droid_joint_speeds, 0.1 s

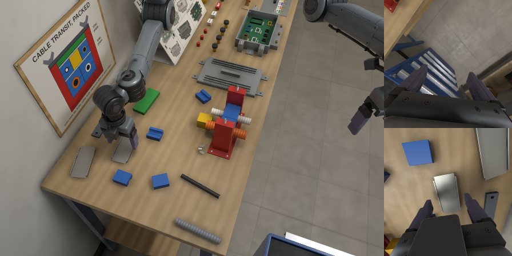R joints -2 -4 29 90 34 -86 -32, 337 -443 47, 0 0 -100, -52 -85 0, 78. L joints 37 -7 8 72 -31 -111 27, 611 197 276, 0 0 -100, 0 100 0, 94. Torso joints 747. Base. Camera 925 -366 894, -56 15 -81, 27 96 0

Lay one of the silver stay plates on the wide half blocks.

[0.13, -0.10, 0.19, -0.30, -0.14, 0.29, -0.04, 0.17, -0.01, 0.00, 0.00, 0.01, 0.00, 0.00, 0.00, 0.00, 0.000, 0.000, 0.000, 0.00]
